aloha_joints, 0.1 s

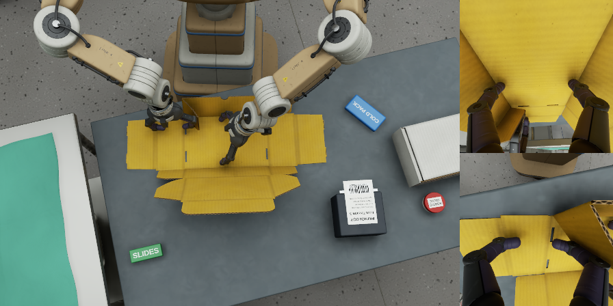R joints 86 12 -106 86 -65 -7 70, 413 -100 15, 10 11 -99, -6 99 11, 48, tips 0 -32 130, 0 32 130. L joints 93 7 -124 75 -35 15 -11, 442 39 18, 2 -38 -92, 100 7 0, 109, tips 0 63 146, 0 -63 146. Torso joints 516. Base. Camera 790 71 1280, -24 -1 -97, -4 100 0
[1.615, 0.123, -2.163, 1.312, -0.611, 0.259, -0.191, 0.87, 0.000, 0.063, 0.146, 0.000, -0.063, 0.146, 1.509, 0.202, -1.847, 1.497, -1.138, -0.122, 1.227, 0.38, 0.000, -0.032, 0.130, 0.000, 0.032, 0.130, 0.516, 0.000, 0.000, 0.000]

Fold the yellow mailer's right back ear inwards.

[1.603, 0.117, -2.170, 1.305, -0.609, 0.248, -0.193, 0.75, 0.000, 0.061, 0.146, 0.000, -0.054, 0.148, 1.539, 0.326, -1.877, 1.573, -1.089, -0.098, 1.178, 0.38, 0.000, -0.032, 0.130, 0.000, 0.032, 0.130, 0.513, 0.000, 0.000, 0.000]
